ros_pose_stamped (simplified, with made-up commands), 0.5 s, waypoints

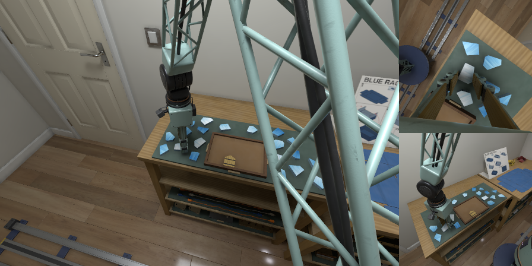R 543 431 45, 0 0 -100, 90 44 0, 48. Camera 57 230 674, 66 17 -73, 25 -97 0
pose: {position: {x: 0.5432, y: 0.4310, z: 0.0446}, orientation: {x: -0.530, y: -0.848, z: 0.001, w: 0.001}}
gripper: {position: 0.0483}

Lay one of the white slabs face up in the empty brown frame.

pose: {position: {x: 0.5447, y: 0.4263, z: 0.0728}, orientation: {x: -0.533, y: -0.846, z: -0.001, w: 0.002}}
gripper: {position: 0.0424}
